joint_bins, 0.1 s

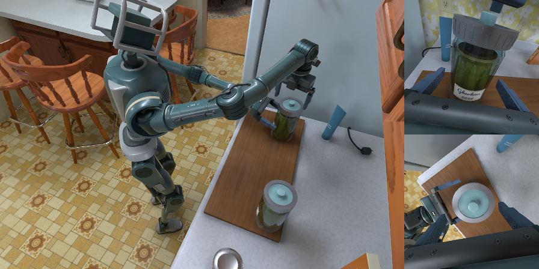R joints 116 28 -100 47 -75 105 -12, 589 -279 231, 3 0 -100, 52 -85 2, 110. L joints 64 -9 -66 70 -156 35 31, 579 -256 106, 61 -74 -27, -77 -64 0, 110. Torso joints 479. Base. Camera 53 -895 862, 18 64 -75, 96 -28 -1

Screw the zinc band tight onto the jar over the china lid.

134 142 130 157 127 123 144 255 125 135 129 142 127 135 130 255 128 128 128 128
